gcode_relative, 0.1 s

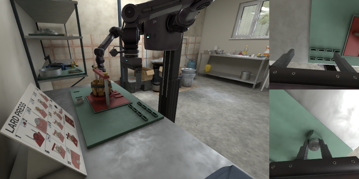R 449 -384 74, 0 0 -100, -71 -71 0, 31. L 505 330 265, 0 0 -100, 0 -100 0, 110. Base. Camera 785 830 451, -48 -80 -36, -86 51 0

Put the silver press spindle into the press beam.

T1 G91 G1 X0.7 Y-0.3 Z1.1 A0.0 B0.0 C0.0 S0.0
